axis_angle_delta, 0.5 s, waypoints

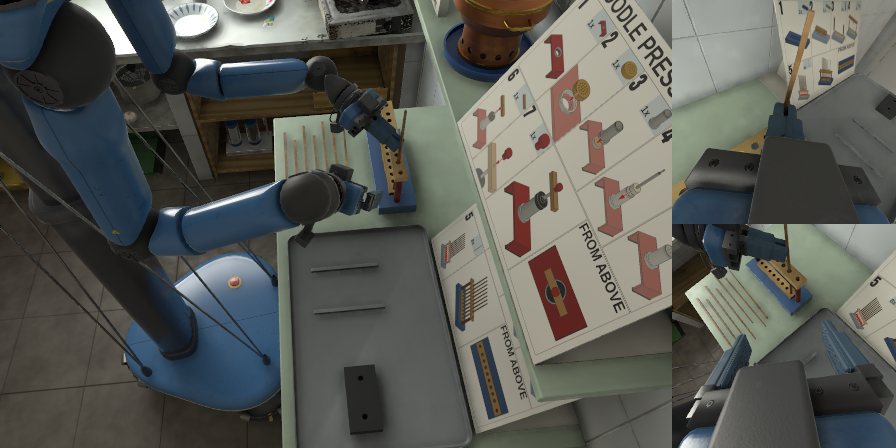R 425 -171 237, 46 54 -70, 77 -64 1, 94. L 556 -35 184, 56 -75 -34, -80 -60 0, 4. Base. Camera 278 -732 978, 11 55 -83, 97 -23 -2

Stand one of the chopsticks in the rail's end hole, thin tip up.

right position: 0.0 0.0 0.0
left position: 0.0 0.0 -0.9; gripper: 0.0
base: 0.0 0.0 0.0
